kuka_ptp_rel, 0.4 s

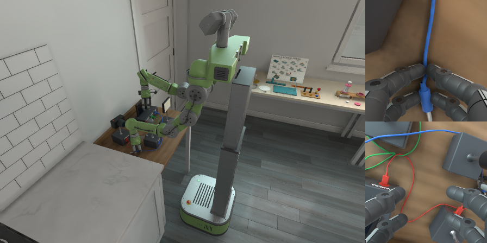R joints -15 25 34 57 114 163 12, 569 -36 247, -7 10 -99, -38 92 12, 47, tips 18 -31 146, 18 31 146, -18 31 146, -18 -32 147. L joints 2 15 14 59 146 111 83, 527 206 15, -5 -4 -100, -53 85 0, 0, tips 19 6 148, 18 -9 148, -18 -13 145, -18 13 145. Torso joints 820. Base. Camera -211 1103 1111, 31 -74 -60, -92 -39 0

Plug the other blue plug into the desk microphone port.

R: PTP_REL {A1 -0.02, A2 -0.22, A3 0.26, A4 0.03, A5 -0.13, A6 0.13, A7 -0.10}
R: GRIP(46.8)
L: PTP_REL {A1 -0.03, A2 -0.44, A3 0.48, A4 0.53, A5 -0.37, A6 0.74, A7 -0.33}
L: SET_thumb({thumb_x 0.1, thumb_y -9.8, thumb_z -7.6})
L: SET_index({index_x 0.0, index_y 14.0, index_z -11.9})
L: SET_middle({middle_x 0.0, middle_y 14.2, middle_z -10.4})
L: SET_ring({ring_x 0.0, ring_y -14.6, ring_z -10.1})
